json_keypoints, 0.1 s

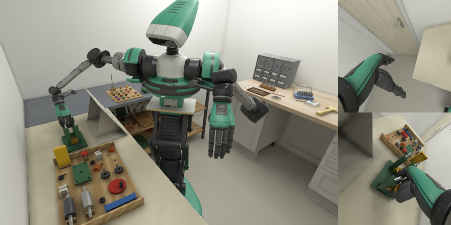R 120 -640 962, -4 -5 -100, 65 76 -6, 23, tips 14 28 124, 21 66 125, 4 66 125, -13 64 121, -27 64 109. L 495 226 1234, 0 0 -100, -100 0 0, 96, tips 15 12 123, 21 -106 124, 4 -106 125, -13 -107 122, -28 -104 102. Base. Camera 1030 173 1631, -86 -16 -48, -19 98 2
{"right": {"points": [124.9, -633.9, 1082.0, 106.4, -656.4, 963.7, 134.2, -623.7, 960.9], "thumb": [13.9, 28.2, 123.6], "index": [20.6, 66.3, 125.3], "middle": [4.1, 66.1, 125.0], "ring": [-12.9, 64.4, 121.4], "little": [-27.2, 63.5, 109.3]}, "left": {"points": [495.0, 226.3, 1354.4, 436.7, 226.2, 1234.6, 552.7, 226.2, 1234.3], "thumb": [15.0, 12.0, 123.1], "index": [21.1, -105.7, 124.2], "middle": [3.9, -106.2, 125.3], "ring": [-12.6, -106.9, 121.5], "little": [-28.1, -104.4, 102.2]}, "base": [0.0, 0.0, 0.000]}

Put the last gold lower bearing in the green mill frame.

{"right": {"points": [124.9, -633.7, 1072.1, 111.3, -650.7, 953.3, 129.3, -629.5, 951.5], "thumb": [13.9, 58.5, 111.5], "index": [20.1, 47.4, 119.0], "middle": [4.7, 56.8, 121.4], "ring": [-12.0, 57.6, 119.1]}, "left": {"points": [495.2, 226.4, 1354.3, 436.9, 226.4, 1234.5, 552.9, 226.4, 1234.2]}, "base": [0.0, 0.1, 0.000]}
